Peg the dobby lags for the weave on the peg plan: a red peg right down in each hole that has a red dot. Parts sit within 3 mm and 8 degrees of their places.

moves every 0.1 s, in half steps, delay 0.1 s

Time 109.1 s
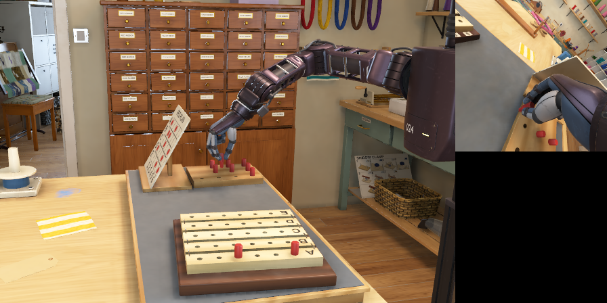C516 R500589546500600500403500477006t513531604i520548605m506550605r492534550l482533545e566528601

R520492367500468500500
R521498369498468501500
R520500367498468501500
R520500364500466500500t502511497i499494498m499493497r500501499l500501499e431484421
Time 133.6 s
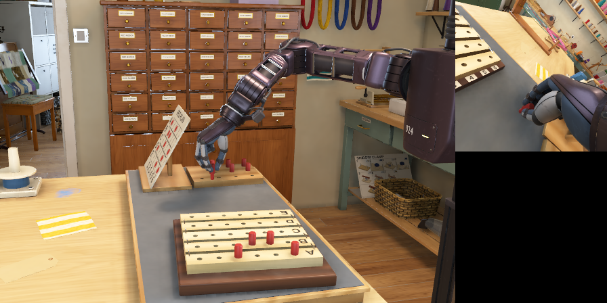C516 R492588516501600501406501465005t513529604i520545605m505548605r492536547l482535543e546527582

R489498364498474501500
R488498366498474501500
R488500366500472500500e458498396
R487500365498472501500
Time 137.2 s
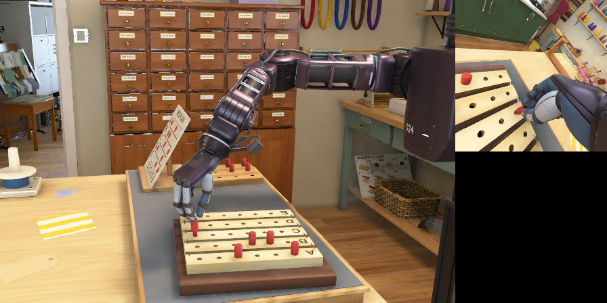C516 R486592461500600500422500438005t513530605i520548605m506548605r492534555l482533550e531532536

Rt500505500i500495500m500495500
Rt500505500i500496500m500495500
Rt500502499m500498499
R503502498t500506497i499495498m499496498r500500499l500500499
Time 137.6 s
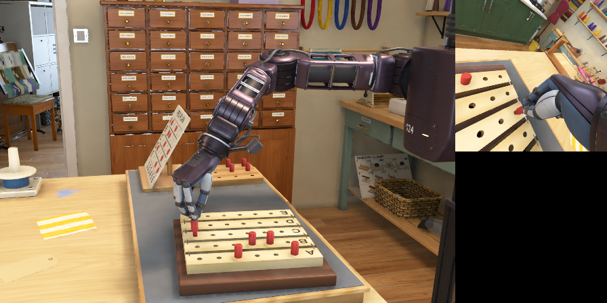C516 R486592461500600500422500438000t513534605i520543606m506543606r492534555l482533550e531532535

R503508498t501511496i498493497m499494497r500500497l500500498
R502516499t501509497i499496498m500495498l501500498
R501520497t501504499i499498499m500498499r500500498l501500498
R503528498502500499500t501507498i499496499m500497499r500500498l500500498
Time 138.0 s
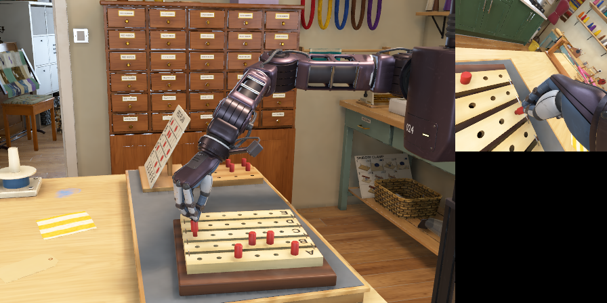C516 R486593461499600500421499438000t513535604i520541605m505541604r492534553l483533548e531533535

R503532498
R501532497r500501498
R501526497l500501499
hold
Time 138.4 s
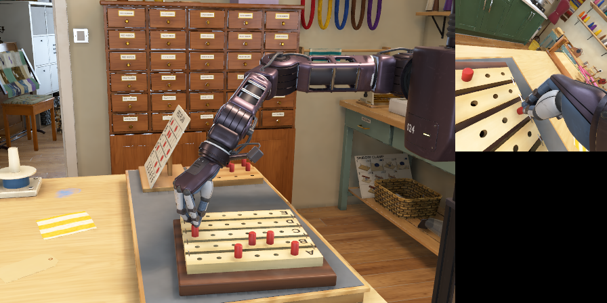C516 R486595460499600500421499438000t513535604i520540605m505540604r492535550l482533546e531535534

R499524498
hold
hold
R500506500
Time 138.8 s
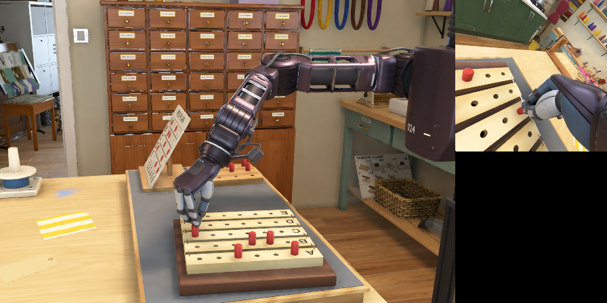C516 R486595460499600500421499438000t513535604i520540605m505540604r492535550l482534546e531535534

R502488506501502497500m500499500
R504468536499508498500t500503499i500501500m500503501r500500501l500500501
R513452573500514500500t500493500i501509501m501510501r500500502l501499502
R522460610500522500500t500487500i500512500m501515500r499500503l500499503
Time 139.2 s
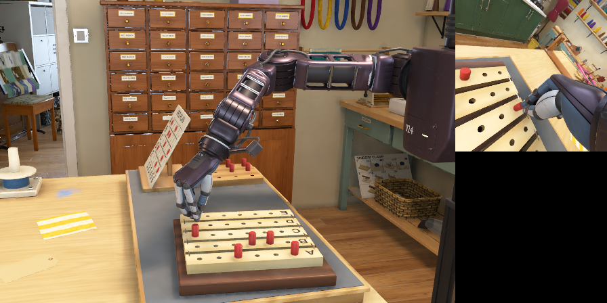C516 R487591467500600500418500442000t512534604i520542605m506544605r492535551l482534547e531530542

R527478628500524500500t500488500i501512500m500513500l500499503
R526492637500526500500t500492500i500511499r500500502e531482619
R525498635502526499500e539486613
R526500634502528499500r500500501e546490606
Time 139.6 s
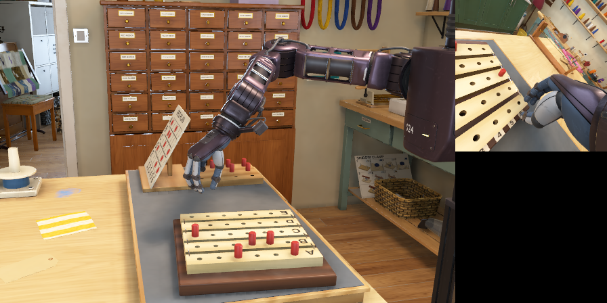C516 R491588494500600500410500457021t512522604i520556606m506557605r492535554l482533549e537526565

R526498634502528499500
R527500638502528499500r500499501
R526498634502526499500
R526500634502526499500
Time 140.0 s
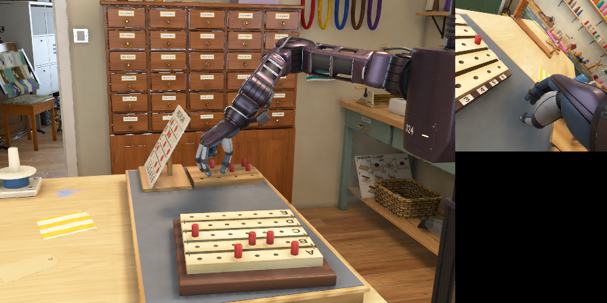C516 R496588521500600500403500475023t513522604i520557606m506557605r492534555l482533550e549527586

R526500634500526500500
R526500637500528500500
R525500635502526499500
R525504635502528499500
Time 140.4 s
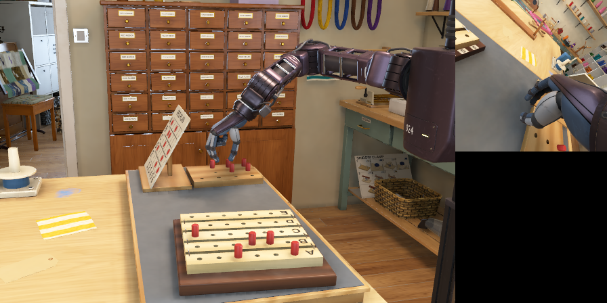C516 R501588549500600500400500493023t513522604i520557606m506557605r492534555l482533550e567530602

R524510630502526499500
R523524622500520500500
R520536607
R514542572503504501500
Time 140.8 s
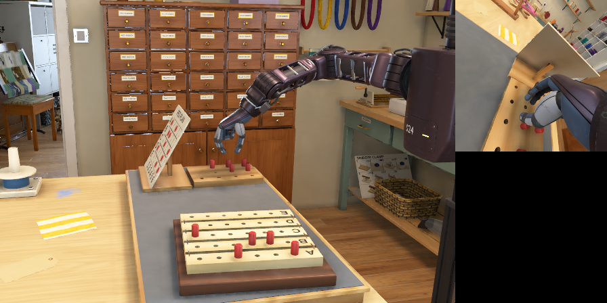C516 R505592574500600499400500507023t513522604i520557606m506557605r492534555l482533550e583534610

R507538536
R501524509
R500510500
R499502498500500500500
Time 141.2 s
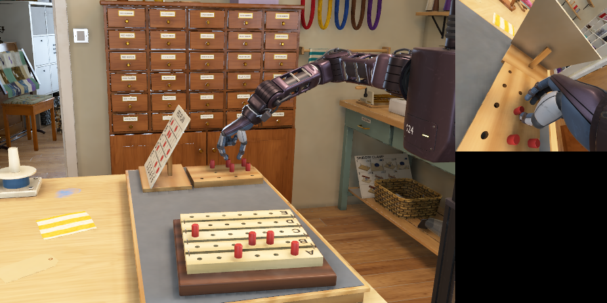C516 R506598579500600501400500508023t513522604i520557606m506557605r492534555l482533550e585536611

hold
R501498497
R501504497
R502518496
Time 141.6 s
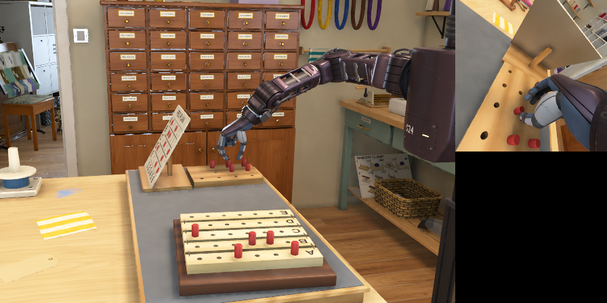C516 R506598579500600500400500508023t513522604i520557606m506557605r492534555l482533550e585536611

R502528496t500505500i500494500m500495500
R502532496
R501526497i500494500m500495500e492498498
R502518499t500504500i500493500m500495500e494496499
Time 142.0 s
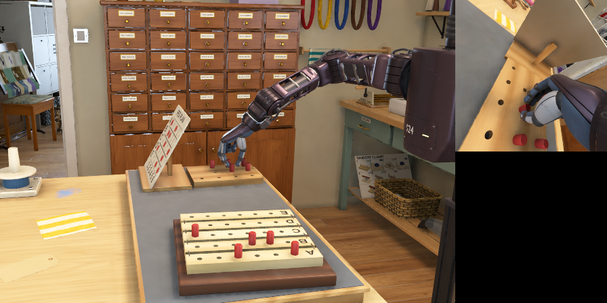C516 R506604578500600500400500508013t513526604i520551606m506552605r492534555l482533550e584536610

Rt500504500i500494500m500495500e497498499
R501502497t500504500i499493499m500495500
Rt500502499i499497498m499499499
Rt501507498i499496498m499497498r500500499l501500499
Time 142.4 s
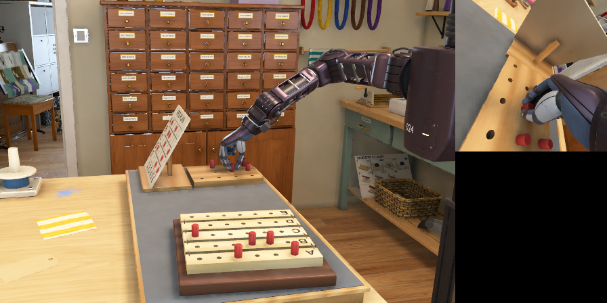C516 R506605578500600500400500508008t512527605i520546606m506549606r492534555l482533550e583536610

Rt502512496i499495498m499496497r500500497l501500498
R502496499m500495498
R502482499t501511496i498494498l501500498
R501462494m500494498r500500498l501500498
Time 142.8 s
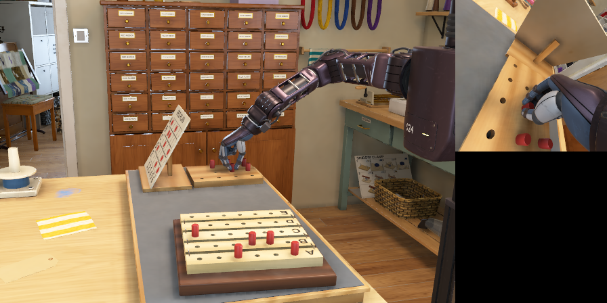C516 R506604579500600500400500508005t513530604i521546605m505549605r492534552l483533547e584536610

R501440476500492500500t500510497r500500498
R503424450500482500500r500500498l500500498
R505434413500472500500
R505456384500466500500r500500498l500500498
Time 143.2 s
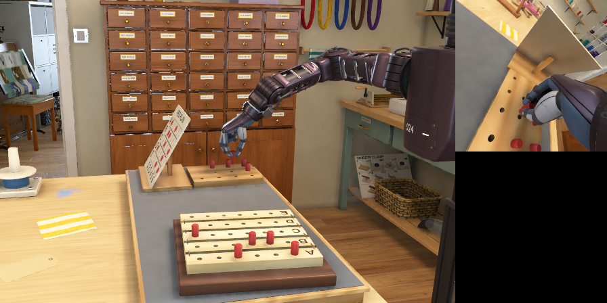C516 R507590566500600500400500494005t513529604i520546605m505549605r492534550l482533545e583534610

R504478368500464500500
R504490365499464498500
R508496363499466498500e421472457
R508498363500466500500m500494497r500501499l500501499e414470447
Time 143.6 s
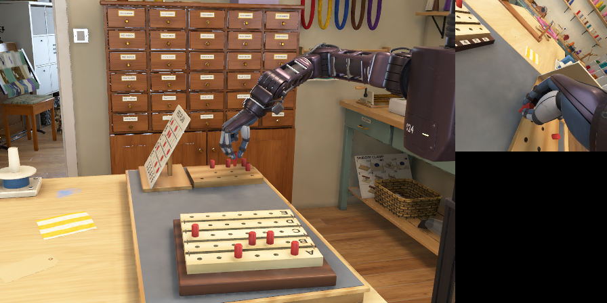C516 R508588543501600500404501472005t513529604i520546605m505549605r492534549l482533544e569531603

R506498364500466500500e415476437
R508500363500464500500e416486428
R509500365498464501500e422490422
R507496366497464499500r499501499l500501500
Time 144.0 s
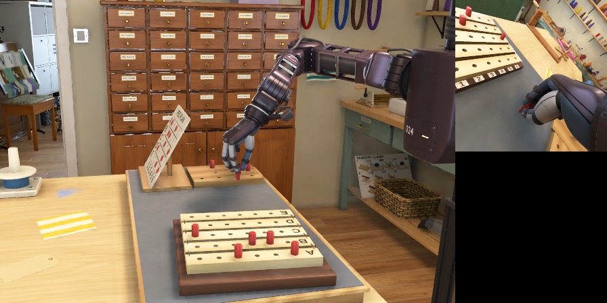C516 R509588516500600501414500450005t513529604i520546605m505549605r492534548l482534543e552526589

R507500366497466499500
R508500363500466500500
R508500363500464500500
R509502365498466501500
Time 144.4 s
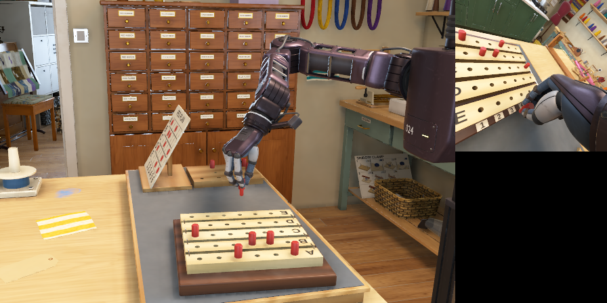C516 R510588489501600501428501430005t513529604i520546605m505549605r491535547l482535543e538526569

R507508373498476501500e462500396
R508514389498486501500
R505518420
R504522452
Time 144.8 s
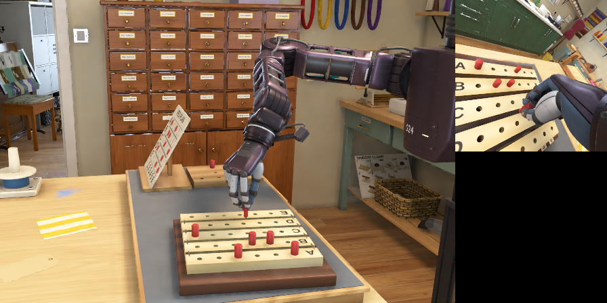C516 R511591465500600500437501422005t513529604i520546605m505549605r491535547l482535543e532527549

R503514479
hold
hold
hold
R503508498
